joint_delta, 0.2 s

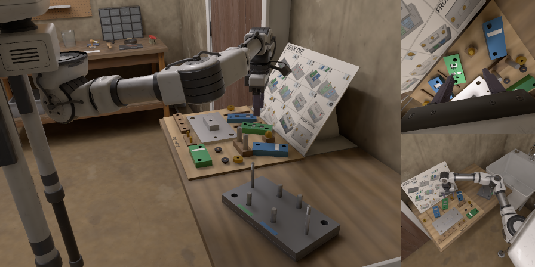R joints 41 99 -87 87 99 -93 84, 804 30 117, 0 0 -100, -61 -79 0, 66. Torso joints 613. Base. Camera 305 -868 519, 28 86 -43, 94 -33 -5

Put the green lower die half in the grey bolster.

R443490468461491527519500 B500500500
